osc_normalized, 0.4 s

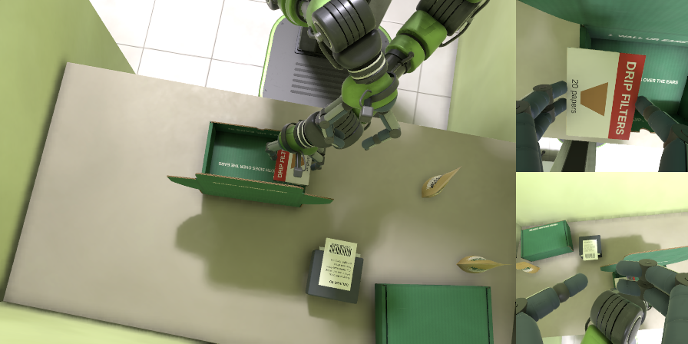R 523 8 454, 65 -2 -76, -1 -100 2, 30, tips 0 -24 129, 12 23 131, -12 23 130. L 495 -80 137, 15 0 -99, 4 -100 1, 80, tips 0 48 146, 12 -48 147, -12 -48 147. Base. Camera 767 -112 1383, -18 -4 -98, -19 98 0

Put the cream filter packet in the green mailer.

[0.001, -0.004, 0.000, 0.000, 0.000, 0.000, 0.51, 0.000, 0.000, 0.000, 0.000, 0.000, 0.000, 0.000, 0.000, 0.000, 0.030, -0.393, 0.002, 0.002, 0.007, 0.118, -0.03, 0.000, 0.000, 0.000, 0.000, 0.000, 0.000, 0.000, 0.000, 0.000, 0.000, 0.000, 0.000]
